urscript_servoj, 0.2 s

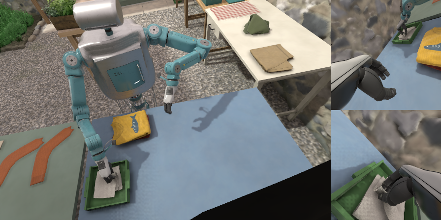R joints 38 21 -23 80 13 -64 26, 619 -265 55, 8 -1 -100, 99 -10 8, 5, tips 15 36 124, 22 55 125, 4 55 125. L joints 64 57 -62 130 54 -67 36, 440 162 203, 4 -2 -100, -83 56 -5, 36, tips 15 -21 124, 21 -72 125, 4 -73 125. Torso joints 336. Base. Camera 988 15 938, -59 13 -80, 36 92 -12
servoj([0.6551, 0.3697, -0.4088, 1.3922, 0.2222, -1.1169, 0.4522]) # right
rq_move(243) # right
set_thumb([0.015, 0.036, 0.124]) # right
set_index([0.022, 0.055, 0.125]) # right
set_middle([0.004, 0.055, 0.125]) # right
servoj([1.1098, 0.9966, -1.0854, 2.2670, 0.9418, -1.1780, 0.6282]) # left
rq_move(159) # left
set_thumb([0.015, -0.021, 0.124]) # left
set_index([0.021, -0.072, 0.125]) # left
set_middle([0.004, -0.073, 0.125]) # left
set_torso([0.336])
set_base([0.000, 0.000, 0.0000])

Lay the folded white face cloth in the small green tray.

servoj([0.6332, 0.3854, -0.4049, 1.4404, 0.2256, -1.1113, 0.4490]) # right
rq_move(255) # right
set_thumb([0.016, 0.047, 0.120]) # right
set_index([0.021, 0.047, 0.122]) # right
set_middle([0.004, 0.052, 0.124]) # right
